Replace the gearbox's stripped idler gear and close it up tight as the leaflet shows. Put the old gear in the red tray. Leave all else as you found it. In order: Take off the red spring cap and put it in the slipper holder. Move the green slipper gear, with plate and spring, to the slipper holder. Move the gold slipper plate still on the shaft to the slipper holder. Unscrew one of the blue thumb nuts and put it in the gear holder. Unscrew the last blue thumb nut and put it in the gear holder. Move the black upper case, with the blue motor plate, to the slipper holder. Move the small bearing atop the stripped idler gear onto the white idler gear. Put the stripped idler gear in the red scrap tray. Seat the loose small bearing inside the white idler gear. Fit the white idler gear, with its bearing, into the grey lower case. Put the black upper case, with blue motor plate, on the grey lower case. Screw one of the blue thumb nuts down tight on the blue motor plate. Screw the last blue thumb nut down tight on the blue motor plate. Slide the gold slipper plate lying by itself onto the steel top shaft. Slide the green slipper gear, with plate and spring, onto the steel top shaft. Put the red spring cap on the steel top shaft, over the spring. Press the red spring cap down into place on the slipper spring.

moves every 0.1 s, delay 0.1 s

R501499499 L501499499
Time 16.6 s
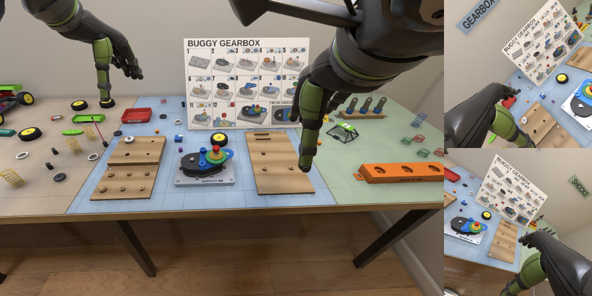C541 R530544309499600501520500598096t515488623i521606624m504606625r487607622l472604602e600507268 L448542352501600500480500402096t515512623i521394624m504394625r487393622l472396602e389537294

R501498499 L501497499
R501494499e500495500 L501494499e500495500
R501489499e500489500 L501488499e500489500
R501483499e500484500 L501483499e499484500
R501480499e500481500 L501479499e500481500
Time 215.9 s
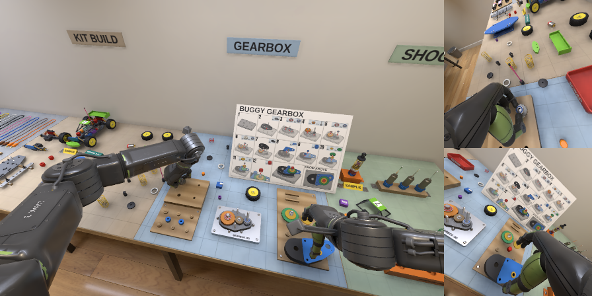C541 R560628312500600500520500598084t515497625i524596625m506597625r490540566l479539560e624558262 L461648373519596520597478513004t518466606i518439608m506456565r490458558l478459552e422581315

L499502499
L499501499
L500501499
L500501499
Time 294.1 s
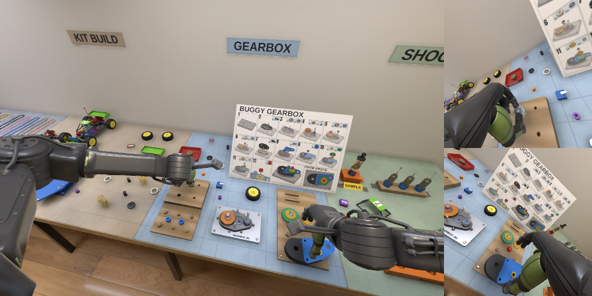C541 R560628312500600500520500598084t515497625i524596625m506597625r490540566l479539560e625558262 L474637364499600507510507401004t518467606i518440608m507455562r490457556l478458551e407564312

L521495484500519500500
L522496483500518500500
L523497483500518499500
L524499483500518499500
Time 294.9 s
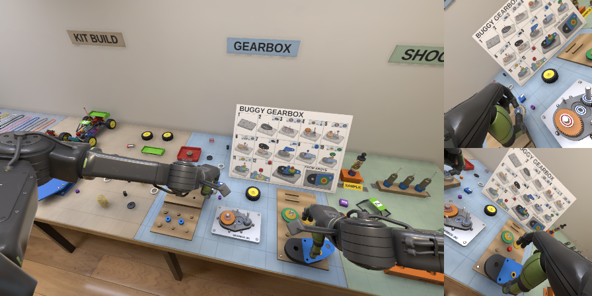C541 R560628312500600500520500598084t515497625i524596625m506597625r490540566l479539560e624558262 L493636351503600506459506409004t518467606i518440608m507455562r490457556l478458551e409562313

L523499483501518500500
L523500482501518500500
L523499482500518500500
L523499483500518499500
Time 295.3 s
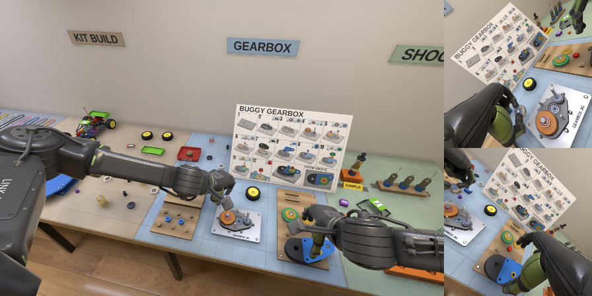C541 R560627312500600500520500598084t515497625i524596625m506597625r490540566l479539560e624558262 L503636344504600506436507424004t518467606i518440608m507455562r490457556l478458551e413561315

L522499484500518499500
L521500485500517500500
L516503489500512500500
L510507492500508500500
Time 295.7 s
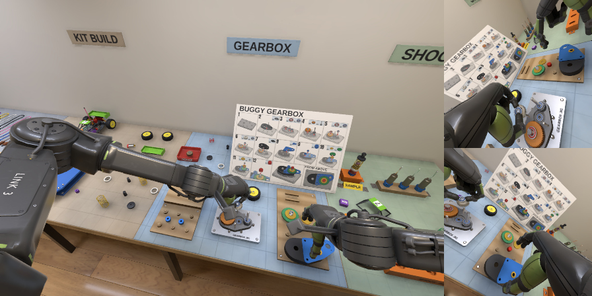C541 R560628312500600500520500598084t515497625i524596625m506597625r490540566l479539560e624558262 L513637338505600504419507442004t518467606i518440608m507455562r490457556l478458551e419558318

L505508495
L501506498
L499503499500500499500
hold
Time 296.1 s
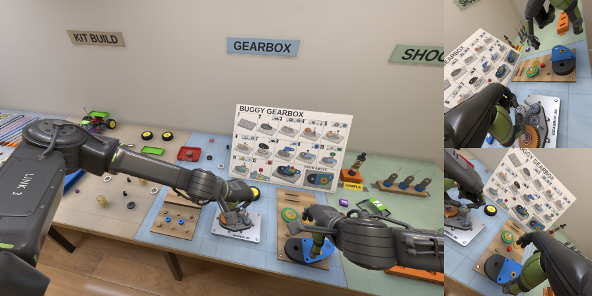C541 R560628312500600500520500598084t515497625i524596625m506597625r490540566l479539560e624558262 L515640336506600504416507446004t518467606i518440608m507455562r490457556l478458551e422560319

hold
hold
hold
L499500499496499503500
L499502498491498506500
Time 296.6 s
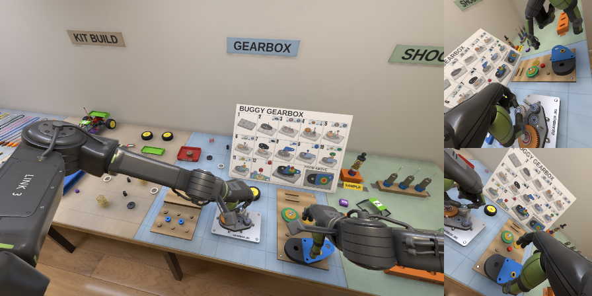C541 R560628312500600500520500598084t515497625i524596625m506597625r490540566l479539560e624558262 L515640336505600501416505446004t518467606i518440608m507455562r490457556l478458551e422559319

L499504498488497508500
L499506498487497508500
L499507499491498506500
L499508499496499503500t500493495i501505498
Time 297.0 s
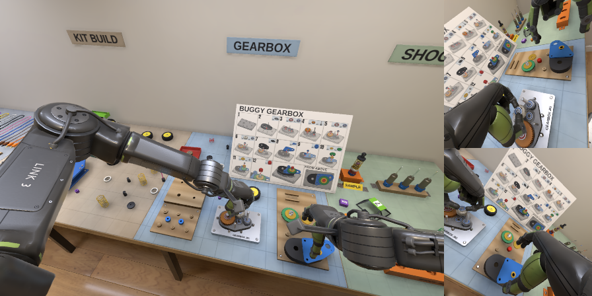C541 R560628312500600500520500598084t515497625i524596625m506597625r490540566l479539560e624558262 L514643335495599486418488444004t518467606i518440608m507455562r490457556l478458551e429553321

L498508498
L498507498
hold
hold
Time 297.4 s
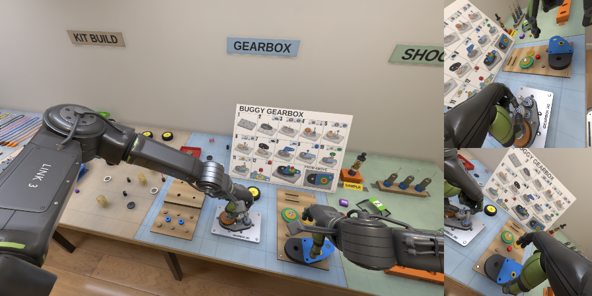C541 R560628312500600500520500598084t515497625i524596625m506597625r490540566l479539560e624558262 L513646335493598484419485443004t517467606i518440608m507455562r490457556l478458551e431554322

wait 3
L499500499
L499501499
L500502499
L500502499
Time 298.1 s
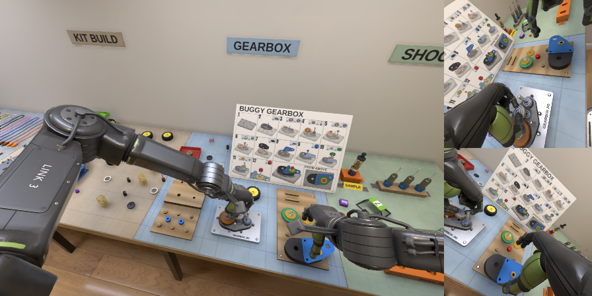C541 R560628312500600500520500598084t515497625i524596625m506597625r490540566l479539560e624558262 L513647335493598484419485443004t517467606i518440608m507455562r490457556l478458551e431555322

L500501498
L499500497
L499500496
L498500497
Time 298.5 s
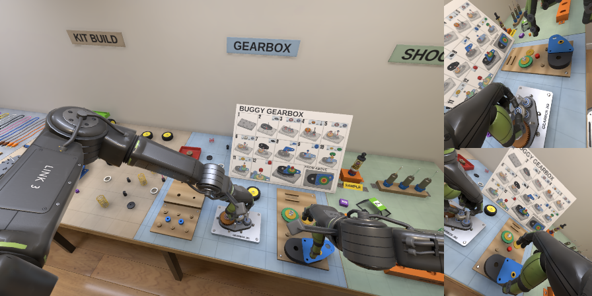C541 R560628312500600500520500598084t515497625i524596625m506597625r490540566l479539560e624558262 L514648334493598484419485443004t517467606i518440608m507455562r490457556l478458551e432556322

L498500497499500500500
L499499497
L499499497
L499499497
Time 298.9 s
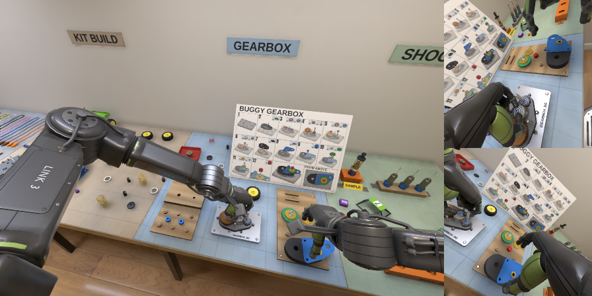C541 R560628312500600500520500598084t515497625i524596625m506597625r490540566l479539560e624558262 L513648333493598483419485444004t517467606i518440608m507455562r490457556l478458551e431556322

L499500497
L499501498
L499501499
L499502499
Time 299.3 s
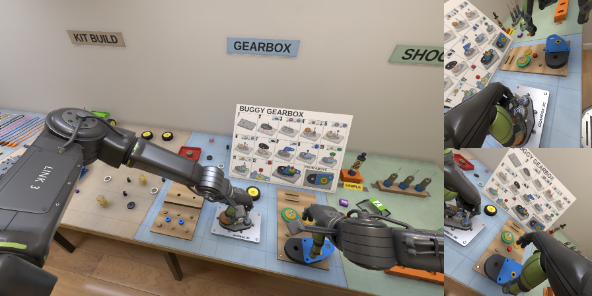C541 R560628312500600500520500598084t515497625i524596625m506597625r490540566l479539560e624558262 L513648333493598483419485444004t517467606i518440608m507455562r490457556l478458551e431556322

L500502499
L500502499
L499502499
L499502499
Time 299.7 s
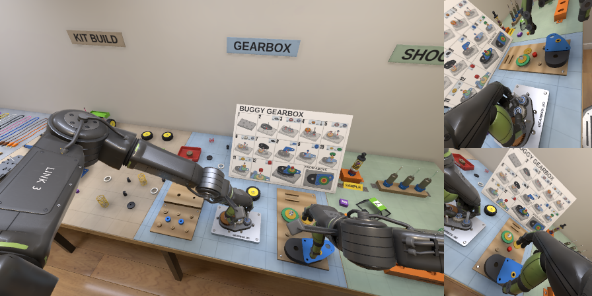C541 R560628312500600500520500598084t515497625i524596625m506597625r490540566l479539560e624558262 L513649333493598483419485444004t517466606i518440608m507455562r490457556l478458551e431557322

hold
L499499499
hold
hold
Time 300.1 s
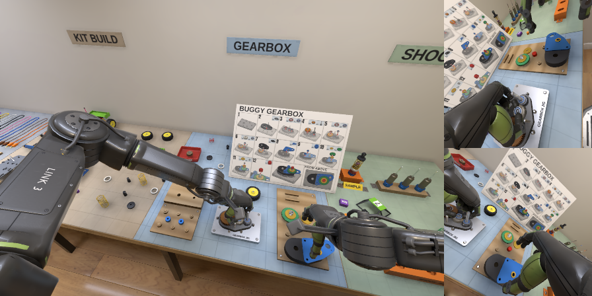C541 R560628312500600500520500598084t515497625i524596625m506597625r490540566l479539560e624558262 L513650333493598483419485444004t517466606i518440608m507455562r490457556l478458551e431558322

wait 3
Lt501494497
Lt500497498i500502499
Lt500501500i500499500
Lt500503500i500497500
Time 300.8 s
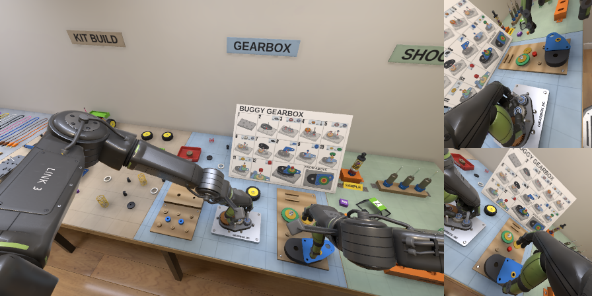C541 R560628312500600500520500598084t515497625i524596625m506597625r490540566l479539560e624558262 L513650333493598483419485444004t517467606i518439608m507455562r490457556l478458551e431558322

Lt500504501
Lt500502500
hold
Li500499500m500501504r500500503l501502502
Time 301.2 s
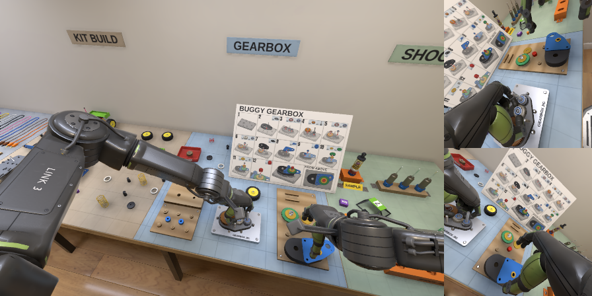C541 R560628312500600500520500598084t515497625i524596625m506597625r490540566l479539560e624558262 L513650333493598483419485444009t517470606i518437608m507455562r490457556l478458551e431558322

Lm500502507r500501504l500501503
Lm500501509r500502507l501502506
Lt500500501
Lm500499504r500500503l500500503
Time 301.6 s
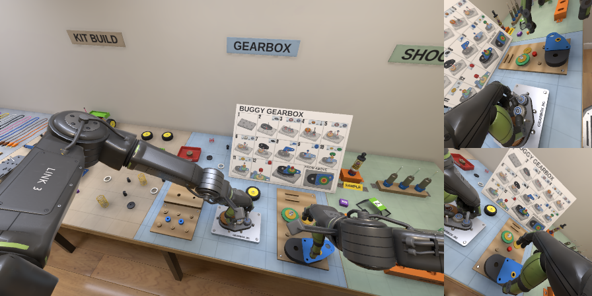C541 R560628312500600500520500598084t515497625i524596625m506597625r490540566l479539560e624558262 L513650333493598483419485444008t517470606i518436608m507457571r490459562l478460556e431558322

L500494499r500500502l500500502
L500488499m500500502r500500502
L499478499
L499470499r500500501l501500501
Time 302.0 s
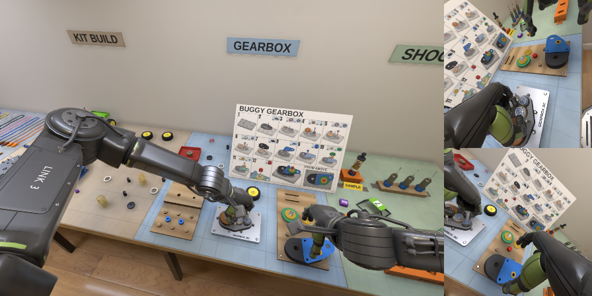C541 R560628312500600500520500598084t515497625i524596625m506597625r490540566l479539560e624558262 L513645333493598483419485444009t517470607i518436608m507457574r490459565l478461559e430554322

L493468499502497500500
L485473499503492500500
L476479499504488499500
L471483499505485499500
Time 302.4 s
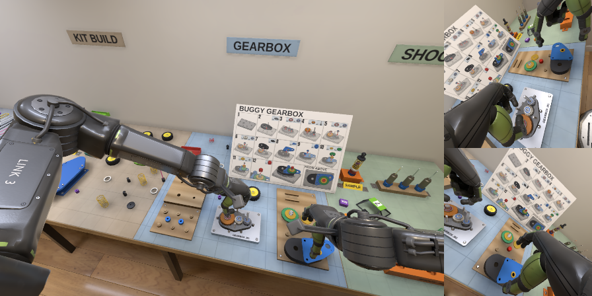C541 R560628312500600500520500598084t515497625i524596625m506597625r490540566l479539560e624558262 L509635333495599486424487437009t517470607i518436608m507457574r490459566l479461559e425549320

L468485499506483499500
L468485499506483499500
L470486500506484500500
L472487500506485500500e479498488
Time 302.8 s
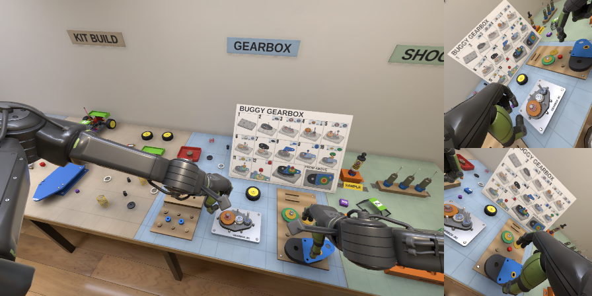C541 R560627312500600500520500598084t515497625i524596625m506597625r490540566l479539560e625558262 L496628333499600494441495419009t517470607i518436608m507457574r490459566l479461559e412549315

L479490499504488500500e485497491
L486493499502492500500e491499494
L493496499501496500500e495500497
L497498499e499500499
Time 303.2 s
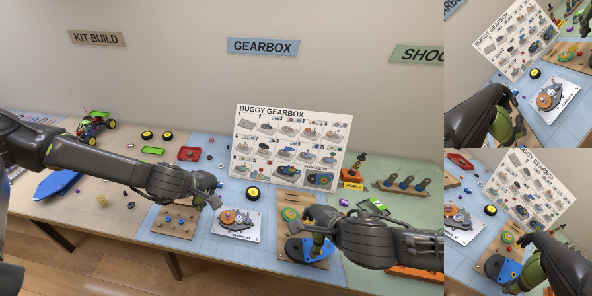C541 R560627312500600500520500598084t515497625i524596625m506597625r490540566l479539560e625558262 L488624334500600500455500411009t517470607i518436608m507457574r490459566l479461559e404548310

hold
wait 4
Lt500502502i499498504m500500502
Lt501510511i499488513m499498516
Lt500524517i501472517m498486536
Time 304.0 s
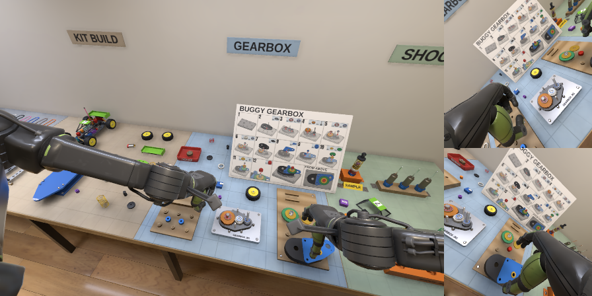C541 R560628312500600500520500598084t515497625i524596625m506597625r490540566l479539560e625558262 L488625333500600500455500411011t517471608i517434611m507457576r490459566l479461559e404548310

Lt499532514i505469511m499454545
Lt500530505i505474502m501442532
Lt498518500i505487499
Lt498509498i503494499m501478501
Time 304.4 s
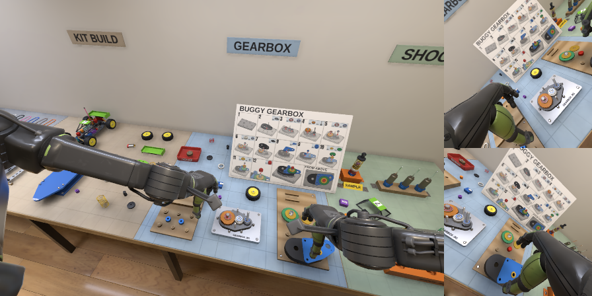C541 R560628312500600500520500598084t515497625i524596625m506597625r490540566l479539560e625558262 L488625333500600500455500411090t517507624i522397625m506407626r490459566l479461559e404548310

hold
hold
hold
hold
hold
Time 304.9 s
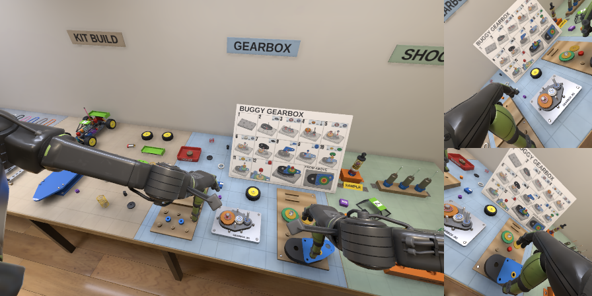C541 R560628312500600500520500598084t515497625i524596625m506597625r490540566l479539560e625558262 L488625333500600500455500411096t515512623i524396625m506394626r490459566l479461559e404548310

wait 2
R500506499 L498501499500489500500t500483502i500512501m500511500
R500514499500501500500 L496502499500477500500
R500523499 L495503499499465500500t500486501i500511500m500511500
R500527499 L495503500499456501500t500490499i500509499m500511499e537507520
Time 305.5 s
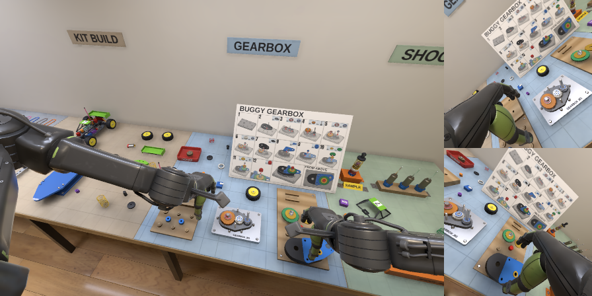C541 R560632312500600500521500598084t515497625i524596625m506597625r490540566l479539560e624560262 L487625334500600500476500403077t515497625i524407626m506404626r490459566l479461559e407550312

R501523498 L494504500499451501500t500490500i500510500m500511500
R500514499 L493504499500450501500t500488500i500511500m500512500
L489507498499449501500t500489500i500512500m500512500e532515512
R499500498e501504499 L487508498499450501500t500491500i500512500m500512500e531499509
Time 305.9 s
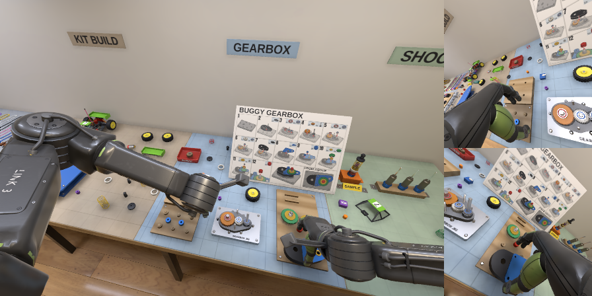C541 R560641312500600500521500598084t515497625i524596625m506597625r490540566l479539560e623566263 L483628333500600500554500416047t515483625i524422626m506420625r490459566l479461559e424557320

Re499500501 L486508498499450501500t500491500i500512500m500512500e530485508
L486506500500449500500t500496500i500506500m500505500e526481505
L485509500499449500500t500497500i500504500m500505500e516496503
L485509500499450500500t500499499i500502499m500502499e505507501
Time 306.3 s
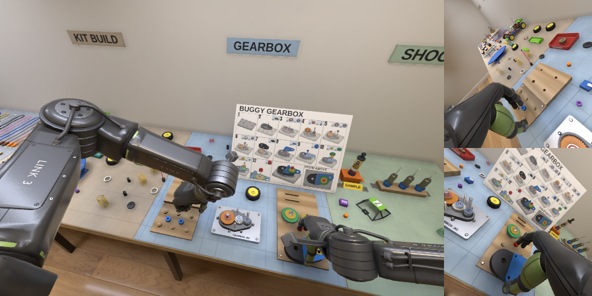C541 R560641312500600500521500598084t515497625i524596625m506597625r490540566l479539560e622566264 L477632333500600500597500476029t515476625i524432626m506431625r490459566l479461559e434553323

Re499499502 L485510499499450500500t500494499i500505499m500504499r500500499l500500499e501506500
L485512498499450500500t500498500i500502500m500501500r500501500l500501500e495508499
L486509499500451500500t500494499i500502500m500502500r500500499l500500499
L487509499500450500500t500501500i500498500m500500501r500500501l500500501
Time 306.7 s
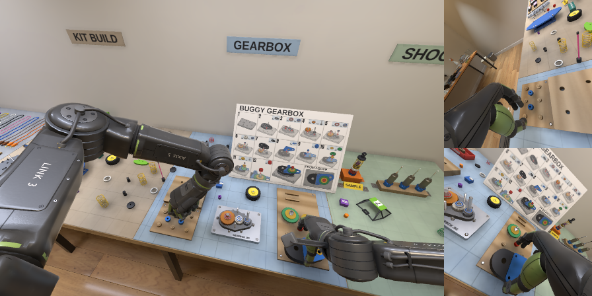C541 R560640311500600500521500598084t515497625i524596625m506597625r490540566l479539560e623565264 L472635333500600500592500539022t515472624i524436625m506433625r490460565l479461559e433554322

L489510499499450500500i500498500
L491509500499451499500
L493508500500451499500
L494508499500452500500
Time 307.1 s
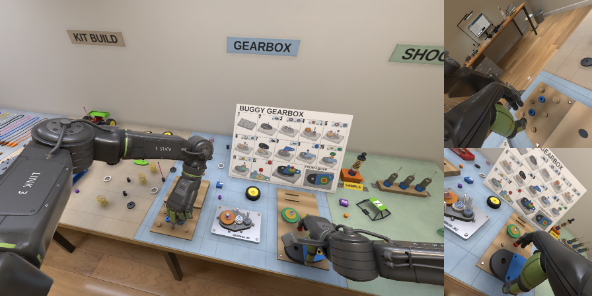C541 R560640311500600500521500598084t515497625i524596625m506597625r490540566l479539560e623565263 L468640332500600499541500591024t515472624i524434625m506434626r490460566l479461560e425560320

L495507499500461500500
L495505500500472500500
L497504499500485500500
L498503499
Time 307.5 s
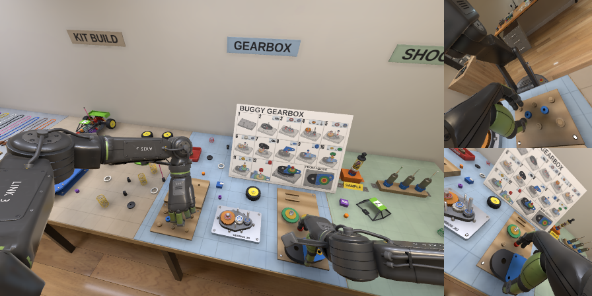C541 R560640311500600500521500598084t515497625i524596625m506597625r490540566l479539560e623565264 L466643333500600500490500600024t515473624i524434625m506434626r490460566l479461560e416564316

L499502499500500499500
L499502499
L499501499
hold
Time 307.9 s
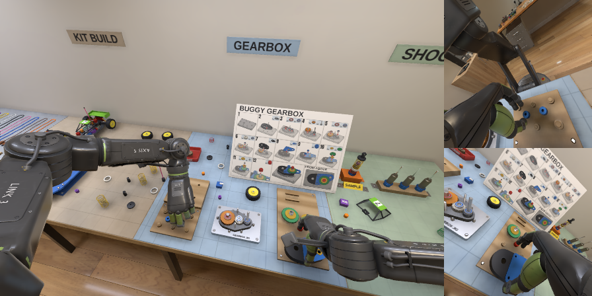C541 R560640311500600500521500598084t515497625i524596625m506597625r490540566l479539560e623565264 L466645333501600500489501599024t515473624i524434625m506434626r490460566l479461560e414565315

hold
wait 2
R500506499
R500513499
R500517499500499501500
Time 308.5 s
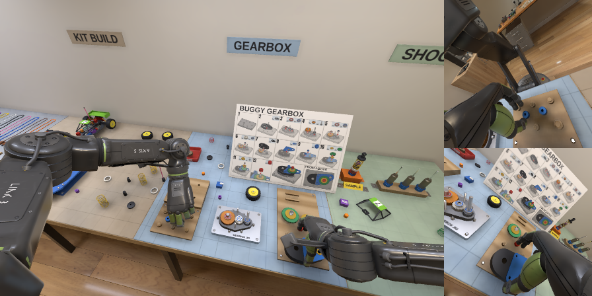C541 R560642311500600500521500598084t515497625i524596625m506597625r490540566l479539560e623565264 L466645333501600500489500599024t515473624i524434625m506434626r490460566l479461560e414565316

R499519499
R500516499
R500511499
R499506498
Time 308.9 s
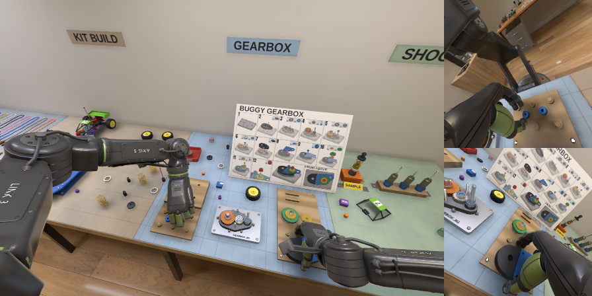C541 R560650312499600500520500598084t515497625i524596625m506597625r490540566l479539560e622570264 L466645333501600500489500599024t515473624i524434625m506434626r490460566l479461560e414565315

hold
R500499499
hold
Rt500504500i500494500m500495500
hold
Rt500504500i500494500m500495500
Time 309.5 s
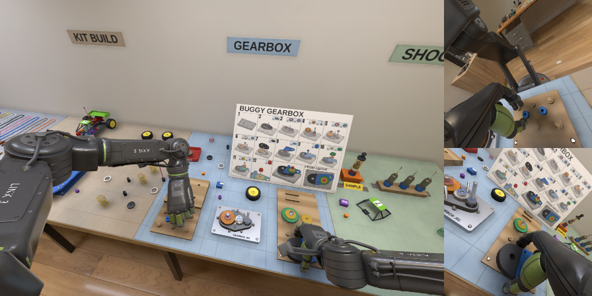C541 R560651311499600500520500598081t515498625i524595625m506595625r490540566l479539560e622571264 L466645333501600500489500599024t515473624i524434625m506434626r490460566l479461560e414565316

Rt500504500i500494500m500495500
Rt500504500i500494500m500495500
Rt500504500i500494500m500495500
Rt500504500i500494500m500495500
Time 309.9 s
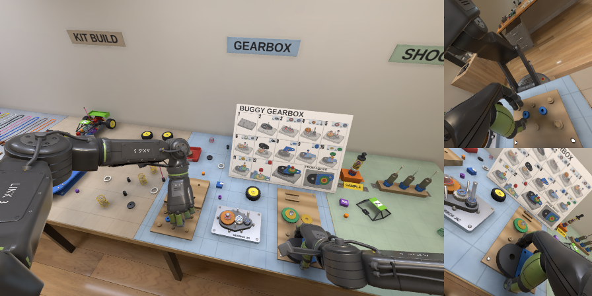C541 R560651311499600500520500598068t515504625i524586625m506589625r490540566l479539560e622571264 L466645333501600500489500599024t515473624i524434625m506434626r490460566l479461560e414565316

Rt500504500i500495500m500495500
Rt500504500i500498500m500498499
Rt501516500i499493500m500494499r500501498l500500498
Rt502528497i499488499m500489498r500500497l501500497
Rt502530497i499486499m500487498
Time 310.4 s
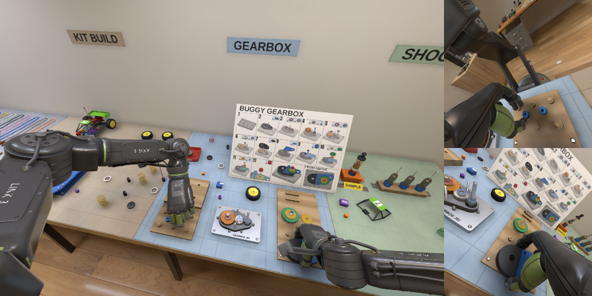C541 R560651311499600500520500598062t515507625i524582625m506585625r490540565l479539559e622571264 L466645333501600500489500599024t515473624i524434625m506434626r490460566l479461560e414565316

Rt501530495i499484498m499485497r500500497l501501497
Rm499484497r500500497
Rl500500498
Rr500500497l500500498
hold
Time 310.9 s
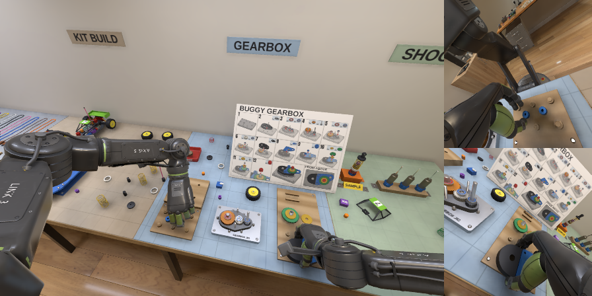C541 R560651311499600500520500598060t515508624i524582625m506585625r491540560l479539555e622571264 L466645333501600500489500599024t515473624i524434625m506434626r490460566l479461560e414565315

Rm500485497r499501497l500501498
hold
hold
R500494500r500501499l500501498
R500489500
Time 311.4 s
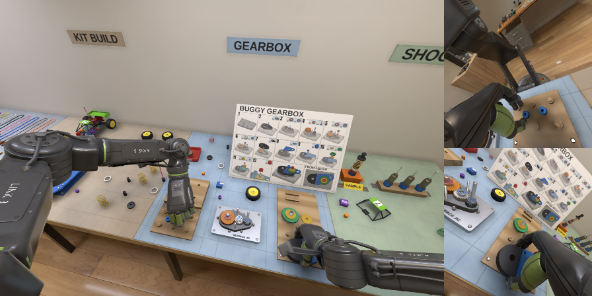C541 R560651311499600500520500598060t515508624i524582625m507585625r490541557l479541552e622571264 L466645333501600500489500599024t515473624i524434625m506434626r490460566l479461560e414565316

R499481500
R498475500t502530496r500501499
R495467503e500480505
R491463506500500499500
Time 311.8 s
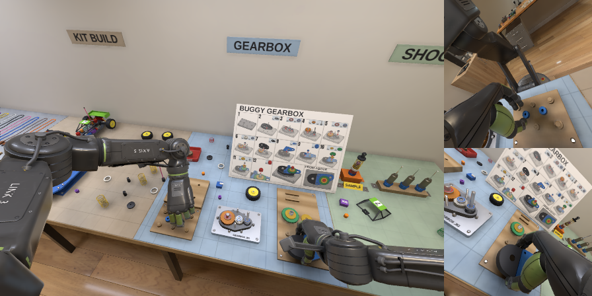C541 R560644312499600500520500598060t515508624i524582625m507585625r490542556l478541551e623568263 L466645333501600500489501599024t515473624i524434625m506434626r490460566l479461560e414565315

R485464510
R479469514
R472476520
R467483525e470493535
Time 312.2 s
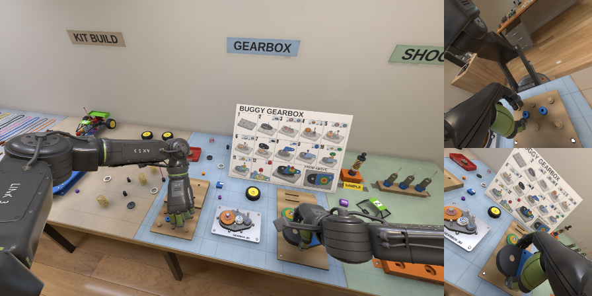C541 R554630316500600500520500598060t515508624i524582625m507585625r490542556l478541551e619560269 L466645333501600500489500599024t515473624i524434625m506434626r490460566l479461560e414565316

R466489525e470494533
R468493522e471496528
R474494517
R481495513
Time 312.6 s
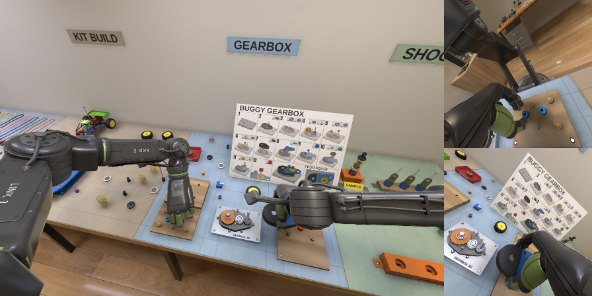C541 R540625326500600500520500598060t515508624i524582625m507585625r490542556l478541551e607558283 L466645332501600499489501599024t515473624i524434625m506434626r490460566l479461560e414565315

R488497508
R493497505
R497498502
hold
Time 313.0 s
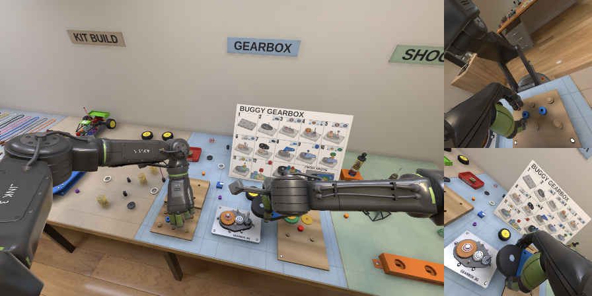C541 R533624331500600500520500598060t515508624i524582625m507585625r490542556l478541551e601558287 L466645332501600500489501599024t515473624i524434625m506434626r490460566l479461560e415565315

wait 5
R501499498
hold
hold
hold
R496499500500501500500
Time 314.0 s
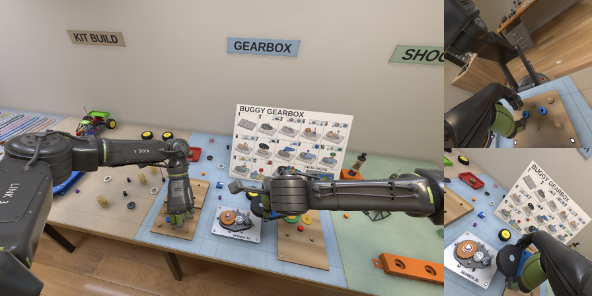C541 R533624331500600500520500598060t515508624i524582625m507585625r490542556l478541551e601558287 L466645332501600500489501599024t515473624i524434625m506434626r490460566l479461560e414565315

R490500501500501499500t503530496r500501500
R480501502500501499500
R470502503500501498500
R464503505500502498500e460504520
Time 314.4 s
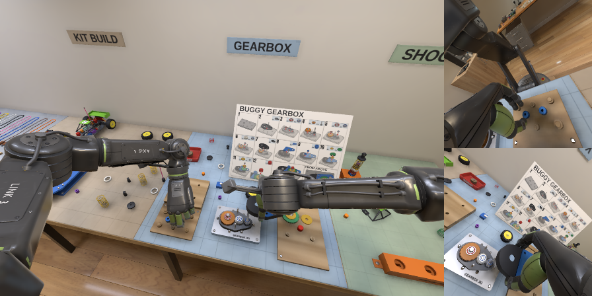C541 R529624332501600500521500598060t516507624i524582625m507585625r490543556l478541551e596559290 L466645332501600500489500599024t515473624i524434625m506434626r490460566l479461560e414565315

R462503505500502498500e460502518
R468504504
R476506503501501499500
R487511501
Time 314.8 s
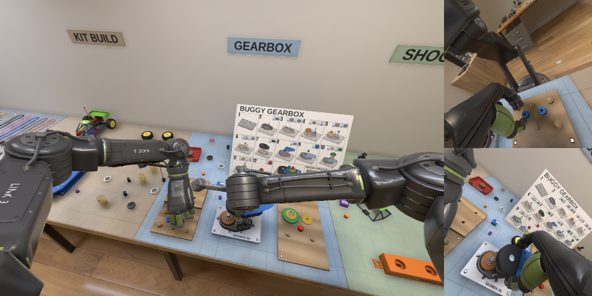C541 R514627334503600499523500597060t516507624i524582625m507584625r490543556l478541551e581561297 L466645332501600500489501599024t515473624i524434625m506434626r490460566l479461560e415565315

R495514499
R499512499500500500500
R500508499
hold
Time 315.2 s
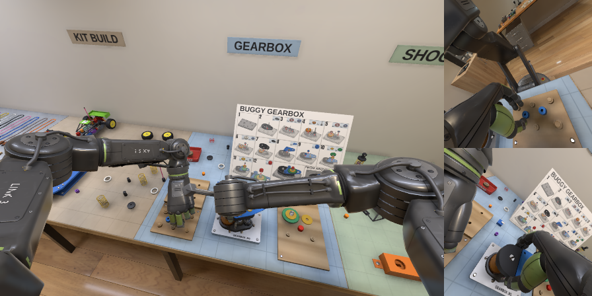C541 R510633335504600499524500597060t516507624i524582625m507584625r490543556l478541551e575566298 L466645332501600500489500599024t515473624i524434625m506434626r490460566l479461560e415565315

hold
hold
hold
R501499499
R501501499
